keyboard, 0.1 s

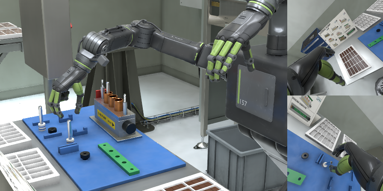R -237 494 1315, 0 100 0, -88 0 -47, 38, tips 15 20 124, 24 73 125, 6 74 125, -10 40 66, -22 39 59. L 195 282 1004, 0 100 0, 87 0 49, 96, tips 15 12 123, 21 -106 124, 4 -106 125, -13 -107 122, -28 -104 102. Base. Camera 625, 0 32 95, 100 1 0

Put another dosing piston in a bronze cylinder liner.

R> f1 x1 thumb 0 1 0 index 0 -1 0 middle 0 -1 0
